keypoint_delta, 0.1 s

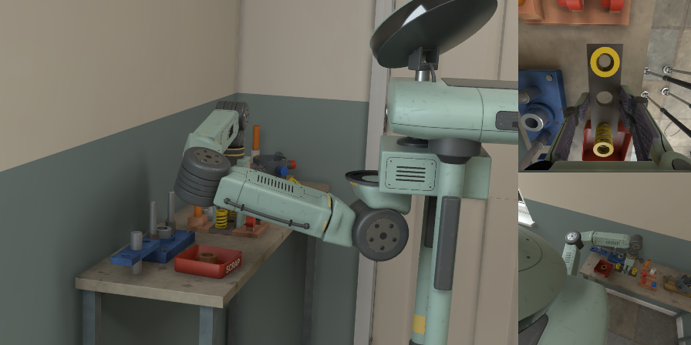R -52 520 2001, 0 100 0, 97 0 -25, 47. Base. Camera 600, 1 20 98, 100 -4 0

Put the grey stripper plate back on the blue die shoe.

R461470494508499498489500503 B500500500
